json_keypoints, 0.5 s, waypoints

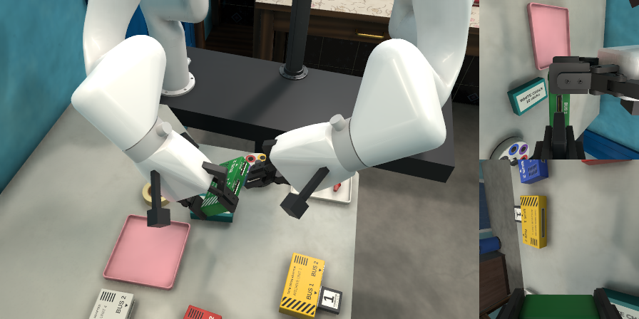R 573 -16 139, -1 63 -77, 2 -77 -63, 59. L 521 59 185, 3 -77 -64, 0 -64 77, 9. Camera 961 149 719, -64 -19 -75, -29 96 0
{"right": {"points": [573.6, -91.4, 232.0, 572.0, 15.2, 164.1, 574.0, -46.3, 113.9]}, "left": {"points": [518.1, 151.2, 261.5, 521.3, 49.5, 196.3, 521.4, 67.8, 174.0]}}

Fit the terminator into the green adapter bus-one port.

{"right": {"points": [573.8, -91.5, 232.4, 572.1, 11.3, 161.5, 573.7, -42.6, 117.4]}, "left": {"points": [528.8, 143.6, 255.0, 531.8, 44.4, 186.7, 531.7, 57.1, 171.2]}}
